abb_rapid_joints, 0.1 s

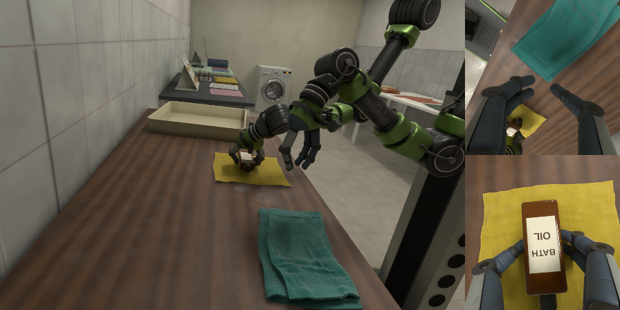R joints -26 23 68 -43 -67 -156, 622 -99 846, 0 -50 -87, -100 0 0, 46, tips 0 -31 144, 12 32 146, -12 32 146. L joints -4 11 116 -23 -92 -151, 547 234 992, 0 0 -100, 84 54 0, 24, tips 0 21 145, 12 -20 146, -12 -20 147. Torso joints 661. Base. Camera 758 852 1249, -8 -92 -37, -99 5 10
T_ROB_R: MoveAbsJ [-26.5,22.9,68.0,-43.5,-66.8,-155.5], vmax, fine, tool0;
T_ROB_R: g_MoveTo 46.2;
T_ROB_R: Set_thumb [0.0,-31.2,144.4];
T_ROB_R: Set_index [11.5,32.2,146.1];
T_ROB_R: Set_middle [-11.5,32.1,146.1];
T_ROB_L: MoveAbsJ [-3.6,10.9,115.9,-22.5,-92.4,-151.4], vmax, fine, tool0;
T_ROB_L: g_MoveTo 24.5;
T_ROB_L: Set_thumb [0.0,21.2,145.4];
T_ROB_L: Set_index [11.5,-20.2,146.3];
T_ROB_L: Set_middle [-11.5,-20.5,146.5];
Set_torso [661.0];
Set_base [0.0,0.0,0.0];

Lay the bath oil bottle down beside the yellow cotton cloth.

T_ROB_R: MoveAbsJ [-26.5,22.9,68.3,-43.4,-66.9,-155.7], vmax, fine, tool0;
T_ROB_R: g_MoveTo 44.9;
T_ROB_R: Set_thumb [0.0,-32.2,144.4];
T_ROB_R: Set_index [11.5,32.7,146.1];
T_ROB_R: Set_middle [-11.5,32.6,146.1];
T_ROB_L: Set_thumb [0.0,21.9,145.5];
T_ROB_L: Set_index [11.5,-20.4,146.6];
T_ROB_L: Set_middle [-11.5,-21.0,146.6];
Set_base [0.0,-0.1,0.0];
